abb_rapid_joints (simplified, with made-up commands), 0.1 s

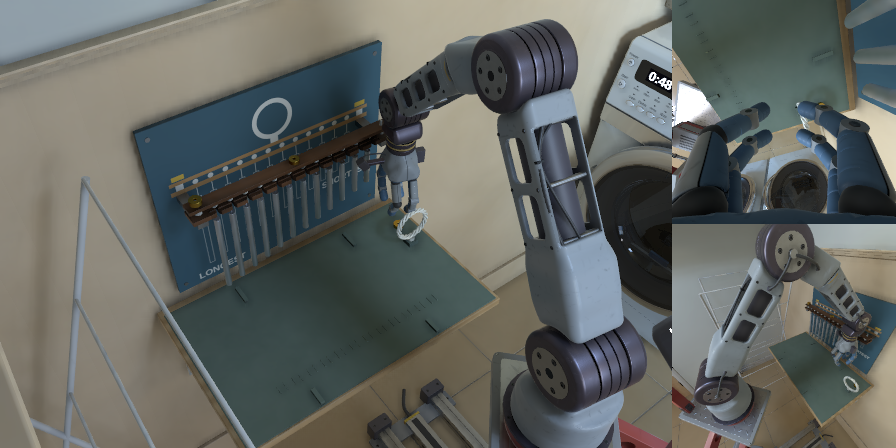R joints 54 32 104 0 44 9, 581 -442 201, 0 0 -100, 46 -89 0, 30, tips 18 -23 146, 18 23 146, -18 22 147, -18 -23 147. Torso joints 459. Base. Camera 505 582 1165, 14 -69 -71, -98 -19 -1
MoveAbsJ [53.9,31.6,104.5,0.1,43.6,8.7], v10, fine, tool0;
g_MoveTo 30.0;
Set_thumb [18.2,-22.6,146.4];
Set_index [18.4,23.4,146.3];
Set_middle [-18.4,22.4,146.6];
Set_ring [-18.4,-22.5,146.6];
Set_torso [459.4];
Set_base [0.0,0.0,0.0];

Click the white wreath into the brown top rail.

MoveAbsJ [57.9,36.2,101.3,0.2,42.2,-8.0], v300, fine, tool0;
g_MoveTo 30.1;
Set_thumb [18.1,-22.6,147.0];
Set_index [18.4,24.0,146.1];
Set_middle [-18.4,22.1,146.1];
Set_ring [-18.4,-22.5,146.1];
